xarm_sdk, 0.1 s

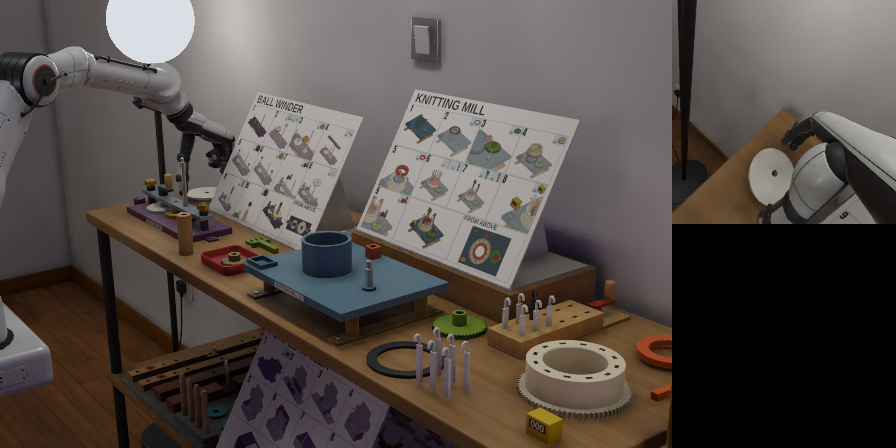R 744 337 42, -1 -1 -100, 98 18 -1, 118, tips 21 -3 177, 34 136 178, 9 136 178, -14 57 94, -31 56 85. Base. Camera -296 -1737 638, 54 79 -30, 82 -57 -2
arm.set_servo_cartesian([743.5, 336.9, 42.4, -179.6, 0.5, 100.3])
arm.set_gripper_position(736)
arm.move_thumb(20.8, -3.4, 176.7)
arm.move_index(33.6, 135.8, 178.3)
arm.move_middle(8.8, 136.3, 178.0)
arm.move_ring(-14.2, 57.1, 93.7)
arm.move_little(-30.5, 55.5, 84.8)
base.move(0.0, 0.0, 0.0)

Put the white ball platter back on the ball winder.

arm.set_servo_cartesian([743.3, 337.5, 39.1, -179.6, 0.5, 100.3])
arm.set_gripper_position(734)
arm.move_thumb(20.9, -2.5, 176.7)
arm.move_index(33.6, 135.9, 178.3)
arm.move_middle(8.8, 135.7, 177.9)
arm.move_ring(-14.2, 57.4, 93.7)
arm.move_little(-29.8, 55.5, 84.5)
